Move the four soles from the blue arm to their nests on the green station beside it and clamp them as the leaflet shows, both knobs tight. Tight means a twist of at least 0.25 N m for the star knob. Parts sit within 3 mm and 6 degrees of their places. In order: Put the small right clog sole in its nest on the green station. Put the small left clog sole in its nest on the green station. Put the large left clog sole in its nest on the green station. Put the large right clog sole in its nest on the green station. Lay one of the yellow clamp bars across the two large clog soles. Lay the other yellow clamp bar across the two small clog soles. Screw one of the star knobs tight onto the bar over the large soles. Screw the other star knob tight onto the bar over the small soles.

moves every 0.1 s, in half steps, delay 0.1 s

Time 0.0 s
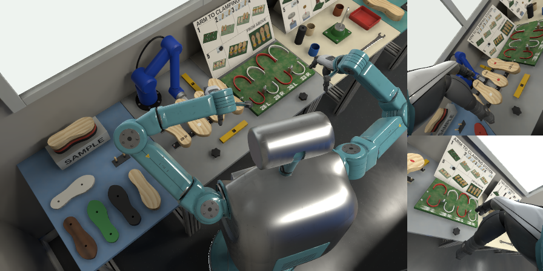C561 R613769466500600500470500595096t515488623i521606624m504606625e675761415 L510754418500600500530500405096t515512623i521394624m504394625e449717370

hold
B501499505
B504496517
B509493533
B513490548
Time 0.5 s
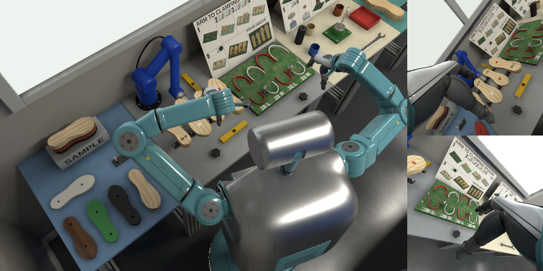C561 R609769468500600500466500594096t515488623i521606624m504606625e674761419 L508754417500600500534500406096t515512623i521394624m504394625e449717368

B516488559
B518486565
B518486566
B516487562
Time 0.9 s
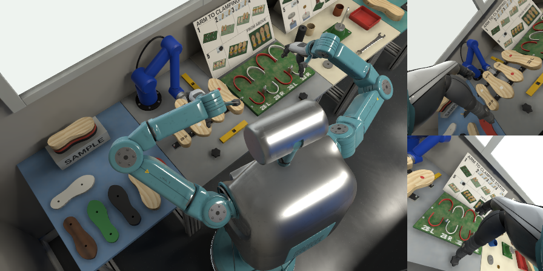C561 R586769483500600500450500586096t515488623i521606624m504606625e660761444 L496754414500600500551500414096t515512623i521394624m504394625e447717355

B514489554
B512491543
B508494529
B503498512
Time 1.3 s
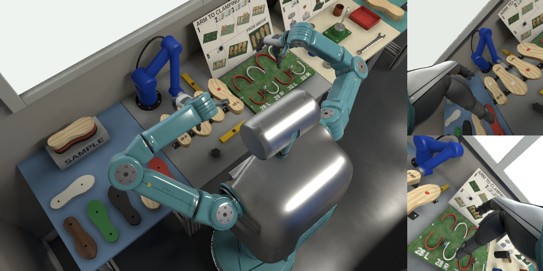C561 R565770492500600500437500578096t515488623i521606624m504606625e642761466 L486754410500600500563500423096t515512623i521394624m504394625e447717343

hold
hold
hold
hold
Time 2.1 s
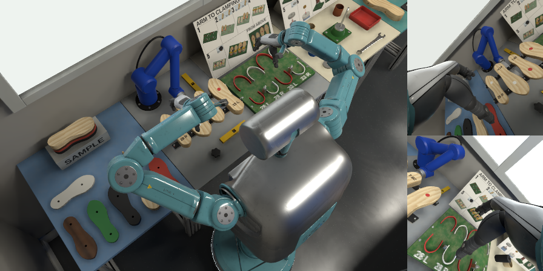C561 R563770492500600500436500577096t515488623i521606624m504606625e640761469 L485754409500600500564500423096t515512623i521394624m504394625e447717341

R440518450500476500500t500511501i500489501m500488500 L454500462
R423520438500468500500t500512500i500487500m500488500 L443500453
R412524429500460500500t500504501i500499500m500499500 L436500446
R407526424500452500500t500518501i500490501m500494500 L431500443
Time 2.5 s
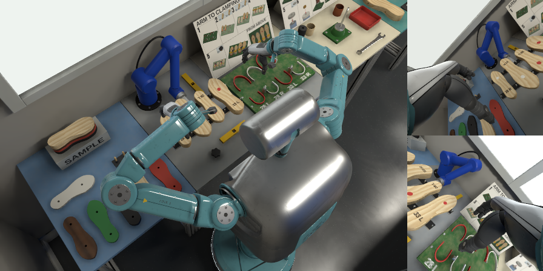C561 R549773481500600500422500563078t515501624i521592625m504594625e630765472 L475754401500600500564500423096t515512623i521394624m504394625e443721331

R407526422500448500500t500504500i500496500 L429502441
R407526424500446500500t500512500i500492500m500495500 L429500441
R407528424500444502500t500495499i500503499 L431500441e507538414
R409528424500444502500i500502499 L431500441e512536417
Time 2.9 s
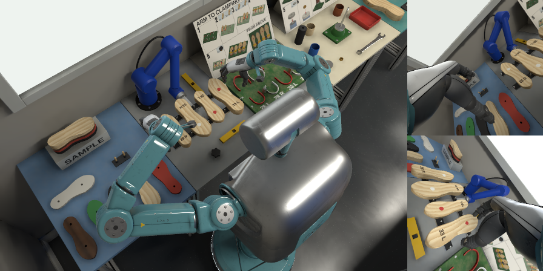C561 R529779465501600500404501529063t515511625i521586626m504589625e611771475 L460754388500600500564500423096t515512623i521394624m504394625e441731312

R409526424498442502500 L431500441
R409526424498442500500 L429500441
R407528424500444500500 L429500441
R407526424500446502500 L431500441
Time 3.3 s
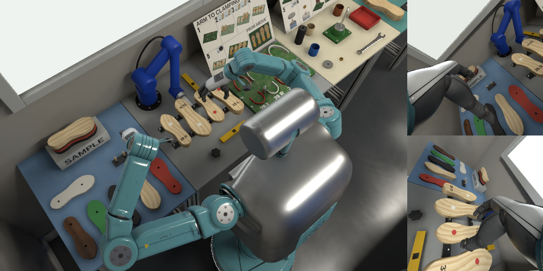C561 R509785449501600500401501487070t515505624i521589625m504589625e592775473 L445754376500600500564500423096t515512623i521394624m504394625e444739296

R407526424500448502500 L442500450
R409526424500450502500 L456500462
R414526429500458502500 L467500474
R423524438500466502500 L476500481
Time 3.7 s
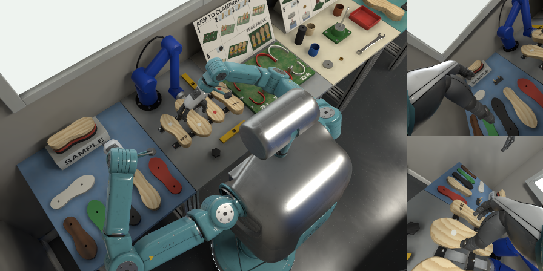C561 R489791433501600500413501451070t515505624i521589625m504589625e571776466 L433754367500600500564500423096t515512623i521394624m504394625e447744287

R438518450500476502500 L487500488
R454512462500484502500
R472508478500490502500
R487504490
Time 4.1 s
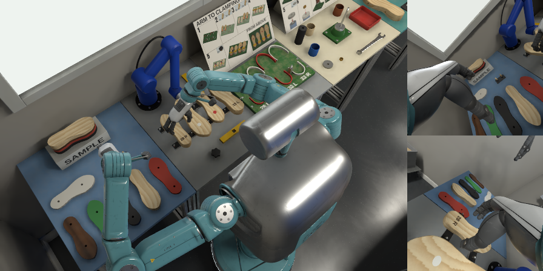C561 R476794424500600500422500437070t515505624i521589625m504589625e557775457 L430754364500600500564500423096t515512623i521394624m504394625e448746285

hold
R500500500500500500500
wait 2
R500510502t500503500i500495501m500497500
R501522504t500505500i500493501m500495500
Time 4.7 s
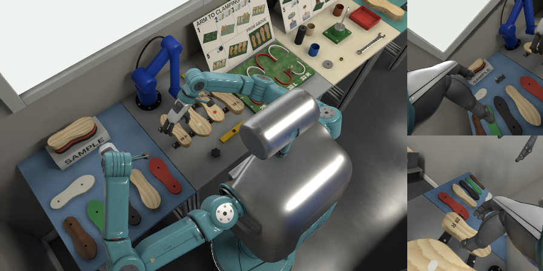C561 R475795423500600500423500436070t515505624i521589625m504589625e555775456 L431754365500600500564500423096t515512623i521394624m504394625e448746285

R501534504500502500500i500494500m500495500
R500538504t500505500i500496500m500495500
R500534502t500504500i500495500m500495500
R500528500t500504500i500495500m500495500
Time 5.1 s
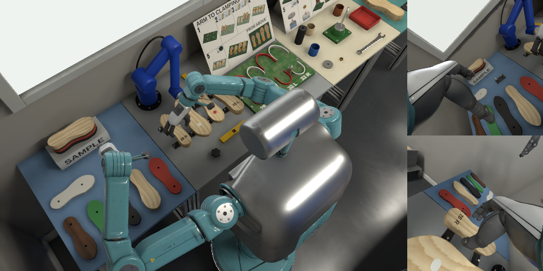C561 R475801424500600500423500437058t515510624i521582625m504584625e557778456 L431754365500600500564500423096t515512623i521394624m504394625e448746285

R500520500t500504500i500495500m500495500
R500514500t500504500i500494500m500495500
R500508500t500504500i500499500m500495500
Rt500504500i500501500m500495500
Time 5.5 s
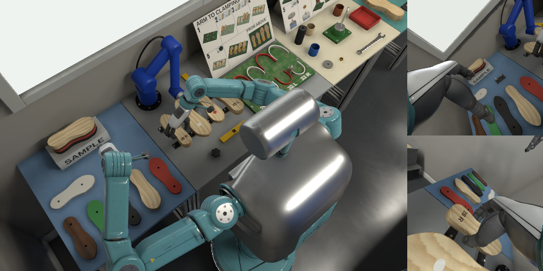C561 R475805424500600500423500437048t515514624i521576626m504577625e558781455 L431754365500600500564500423096t515512623i521394624m504394625e448746285

Rt500504500m500498500
Rt500504500m500500499
Rt500507499i500494499m500497499
Rt502522495i500484497m500491498
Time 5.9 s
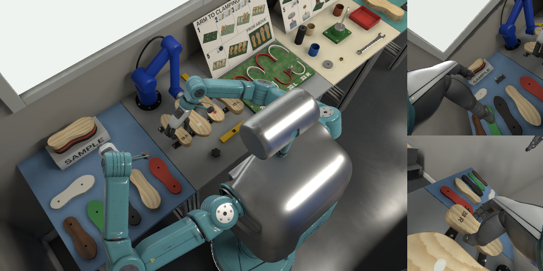C561 R475806424500600500423500437043t515518625i521576626m504576625e558781455 L431754365500600500564500423096t515512623i521394624m504394625e448746285

Rt503535488i499475493m500485496
Rt504539486i499475492m500484495
Rt503540485i499474492m500483495
hold
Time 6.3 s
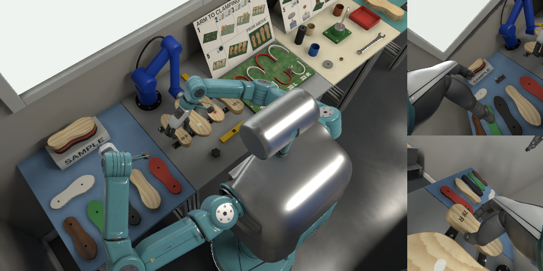C561 R475806424500600500423500437038t516521624i521573625m504574625e558781455 L431754365500600500564500423096t515512623i521394624m504394625e448746285

hold
R500482500
R502462502
R509446507
R524442519
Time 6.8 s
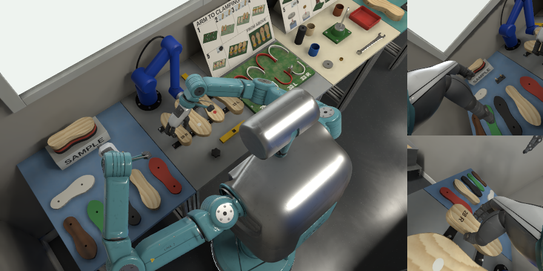C561 R476802424500600500423500437038t516520624i520572625m504574625e557779455 L431754365500600500564500423096t515512623i521394624m504394625e448746285

R551454545
R576474568
R589486578e584504555
R593488580
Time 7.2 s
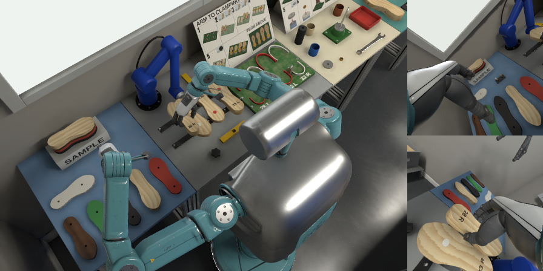C561 R486793432500600500423500437038t516520624i520572625m504574625e565777462 L431754365500600500564500423096t515512623i521394624m504394625e448746285

R595492580
R593494582
R593498582
R595500582
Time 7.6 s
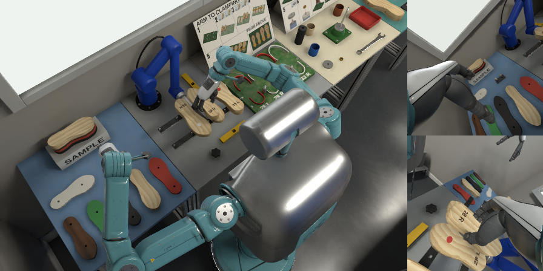C561 R505791449499600500423499437038t516520624i520572625m504574625e584777471 L431754365500600500564500423096t515512623i521394624m504394625e448746285

R595502582
R593502580
R593502580
R593500582
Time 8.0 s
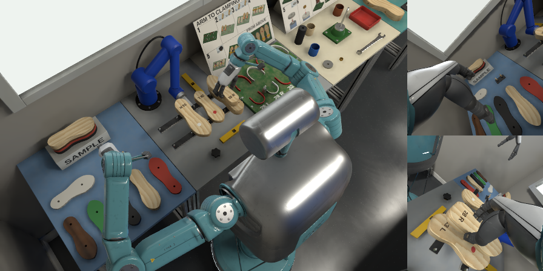C561 R526791466499600500423499437038t516520624i520572625m504574625e603777474 L431754365500600500564500423096t515512623i521394624m504394625e448746285

R593500582
R593504580
R589522576
R584544573
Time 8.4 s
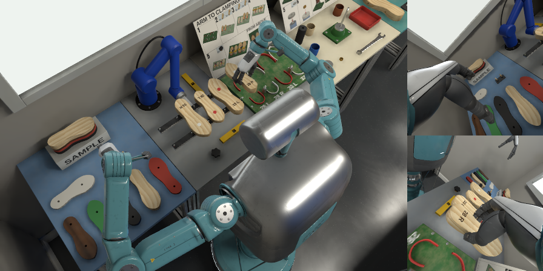C561 R546791482499600500423499437038t516520624i520572625m504574625e619775473 L431754365500600500564500423096t515512623i521394624m504394625e448746285

R580558570
R578560568
R571558561
R560552552
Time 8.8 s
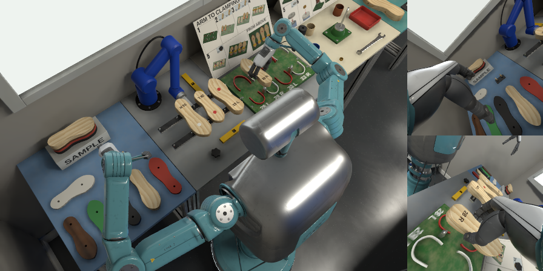C561 R564802497499600499423499436038t516520624i520572625m504574625e629775470 L431754365500600500564500423096t515512623i521394624m504394625e448746285

R544544538t502539485
R527536524
R513524512e506498497
R503514504
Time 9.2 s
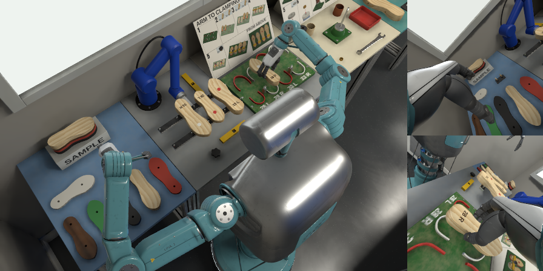C561 R574812505500600499423499437038t515520624i520572625m504574625e631776469 L431754365500600500564500423096t515512623i521394624m504394625e448746285

hold
hold
hold
R498508498502502502500
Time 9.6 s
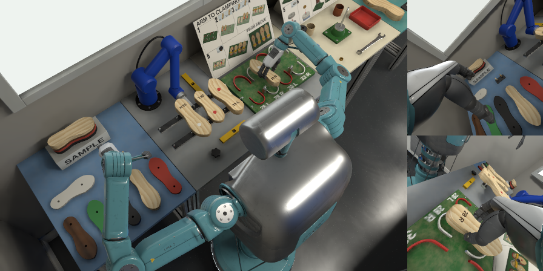C561 R574814506500600500423500437038t515520624i520572625m504574625e632776469 L431754365500600500564500423096t515512623i521394624m504394625e448746285

R498518498503504504500
R500528498503504504500
R500534500
R498536500
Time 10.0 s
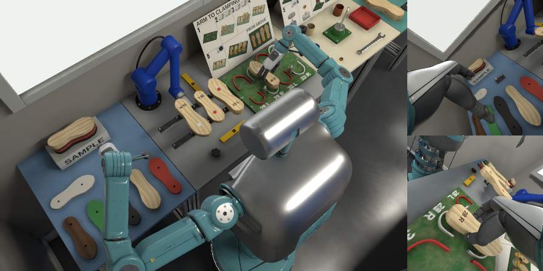C561 R574818506498600502421499438038t515520624i520572625m504574625e634777468 L431754365500600500564500423096t515512623i521394624m504394625e448746285

R498532500
R500524500
R502518500
R500512500
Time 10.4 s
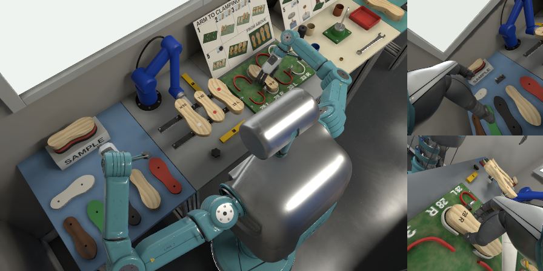C561 R574825506498600502421499438038t515520624i520572625m504574625e633780467 L431754365500600500564500423096t515512623i521394624m504394625e448746285

R500508500
R500504500
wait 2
R500504500t501521495i500487497m501491498
Rt500500501i500499500m500499500
Rt500499500i500501500m500501500
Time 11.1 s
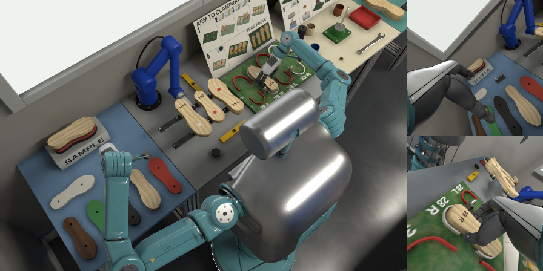C561 R574826506498600502421499438039t515520624i520573625m504574626e633780467 L431754365500600500564500423096t515512623i521394624m504394625e448746285

Rt500499500i500502500m500502500
Rt500499499i500502500m500502500
R500496500i500502500m500503500
R500476500t500492500i500508500m500507500
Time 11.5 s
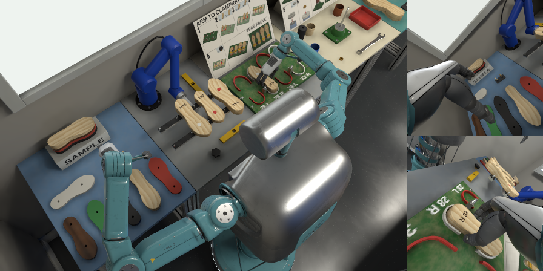C561 R574826506498600502421499438044t514517624i520575625m504577626e633780467 L431754365500600500564500423096t515512623i521394624m504394625e448746285

R496452498t501488500i500513500m500512499
R480434485t501489500i500512500m500511499
R461424471i500506500m500506500
R440420460
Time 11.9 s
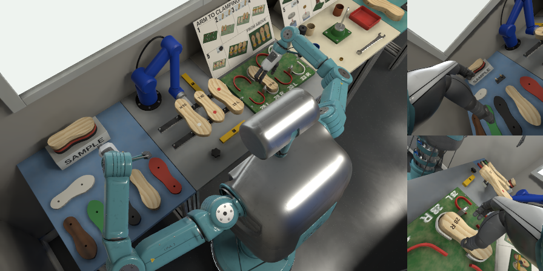C561 R571816504498600502421499438068t515506624i521588625m504589625e634778467 L431754365500600500564500423096t515512623i521394624m504394625e448746285

R428422451498498500500
R418434443
R413450439498498500500e447496518
R405470434
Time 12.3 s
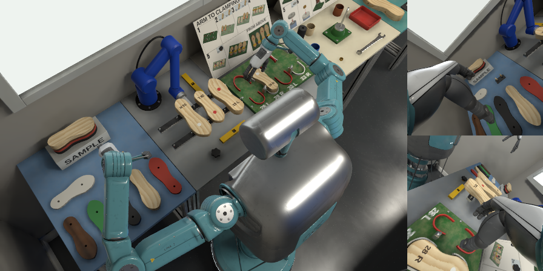C561 R555800493498600501422499438070t515505624i521589625m504590626e627776471 L431754365500600500564500423096t515512623i521394624m504394625e448746285

R402482431498500500500
R400488431498498500500i501500500
R400490431
R400490431
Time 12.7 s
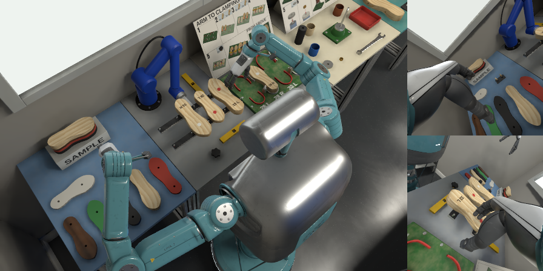C561 R534796479499600501423500437070t515504624i521589625m504590626e612778473 L431754365500600500564500423096t515512623i521394624m504394625e448746285

R402492431500500500500
R409496436
R419498441498498500500
R435498454
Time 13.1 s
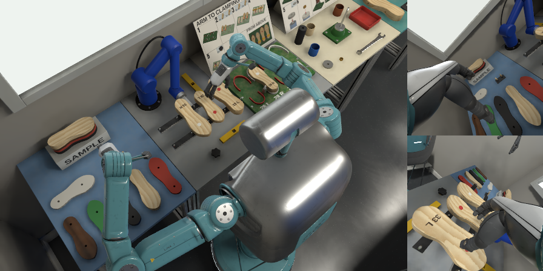C561 R514795466500600500423500436070t515504624i521588625m504590626e594778473 L431754365500600500564500423096t515512623i521394624m504394625e448746285

R452500468
R472500482
R487500490
hold
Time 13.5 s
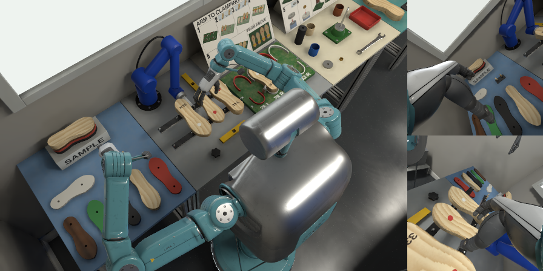C561 R505795460500600500423500436070t515504624i521588625m504590626e584778471 L431754365500600500564500423096t515512623i521394624m504394625e448746285

hold
hold
R498510500t500506500i500495500m500495500
R498522500
R498532500500502500500t500506500i500495500m500495500
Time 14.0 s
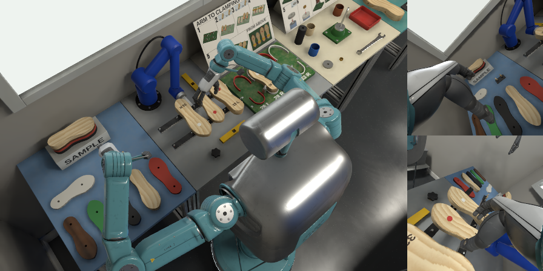C561 R504796459500600500423500436068t515505624i521587625m504588626e584778471 L431754365500600500564500423096t515512623i521394624m504394625e448746285

R500536500t500505500i500495500m500495500
R500534500t500505500i500495500m500495500
R500528500t500504500i500495500m500495499
R500520500t500504500i500495500m500494499
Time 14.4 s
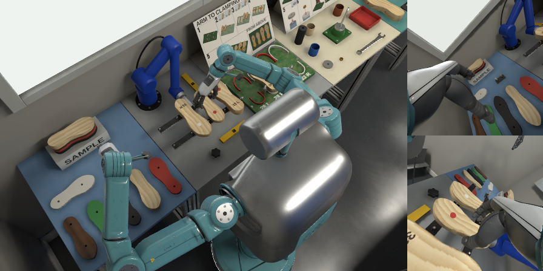C561 R504803459500600500423500437054t515513624i521580625m504582626e585782469 L431754365500600500564500423096t515512623i521394624m504394625e448746285

R500514500t500504500i500495500m500495500
Rt500504500i500495500m500495500
Rt500504500i499500500m500495500
Rt500499500i500501500m500498500
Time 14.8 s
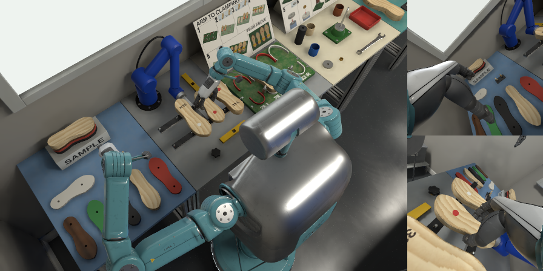C561 R504806459500600500423500437044t516517624i521575626m504575625e586784469 L431754365500600500564500423096t515512623i521394624m504394625e448746285

Rt501514498i500490498m500496499
Rt502529492i500479495m500491497
Rt503540486i499473492m501486496
Rm501487496
Rt504540485i499472491m500485495
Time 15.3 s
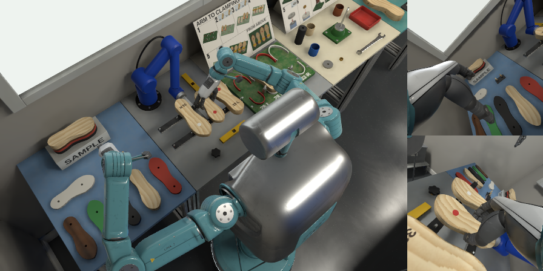C561 R504806459500600500423500437039t515520624i521573625m504574625e586784469 L431754365500600500564500423096t515512623i521394624m504394625e448746285

R500500500m500485495
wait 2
R500482500
R502462500500502502500
R506444503500510502500
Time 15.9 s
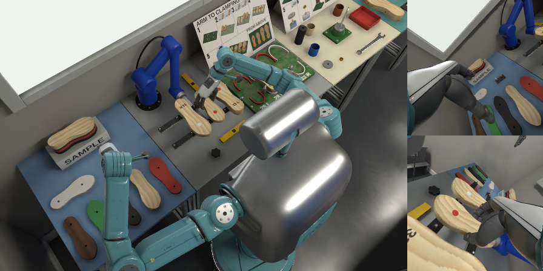C561 R504805459500600500423500437039t515520624i522573625m504574625e585783469 L431754365500600500564500423096t515512623i521394624m504394625e448746285

R513438508500524500500e516470516
R532444522500546500500
R550458533500568500500
R558468537498578500500
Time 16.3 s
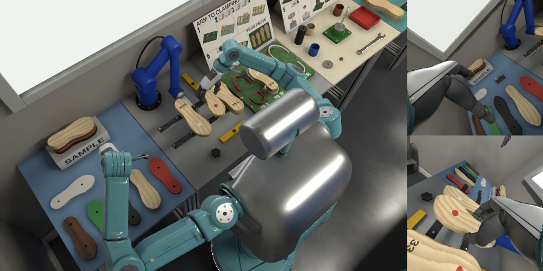C561 R507793462499600500412499452039t515520624i522573625m504574625e590778472 L430754365500600500564500423096t515512623i521394624m504394625e448746285

R556472537498582500500
R554484535498582500500
R554494535498582500500 L500500500
R552498535498582500500
